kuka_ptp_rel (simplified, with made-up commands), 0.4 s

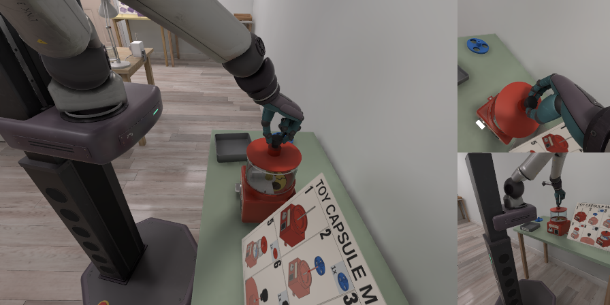R joints 53 51 73 123 83 -28 -127, 480 95 982, 0 -1 -100, 86 50 -1, 23, tips 14 27 124, 24 66 125, 6 65 125, -10 43 56, -22 41 51. Torso joints 745. Base. Camera 454 -388 1293, -15 77 -61, 98 22 3

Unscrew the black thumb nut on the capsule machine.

PTP_REL {A1 2.38, A2 4.93, A3 2.76, A4 -1.94, A5 9.36, A6 -1.32, A7 -18.97}
GRIP(25.7)
SET_thumb({thumb_x -2.5, thumb_y -25.4, thumb_z 7.3})
SET_index({index_x 1.7, index_y 13.2, index_z 3.1})
SET_middle({middle_x -0.3, middle_y 12.8, middle_z 3.9})
SET_torso({t1 1.1})
